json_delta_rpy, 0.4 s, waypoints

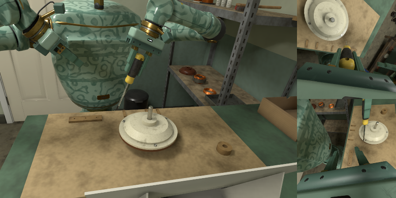R 354 -131 253, -11 69 -71, 99 16 0, 50. L 431 36 235, 5 -38 -92, -5 -92 38, 33. Base. Camera 997 -196 471, -77 41 -48, 42 90 9

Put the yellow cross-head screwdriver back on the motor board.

{"right": {"position": {"x": 21.1, "y": 45.0, "z": 0.2}}, "left": {"position": {"x": -13.7, "y": 9.1, "z": -1.2}, "rotation": {"roll": -2.1, "pitch": 21.6, "yaw": 42.3}, "grip": 0.21}}
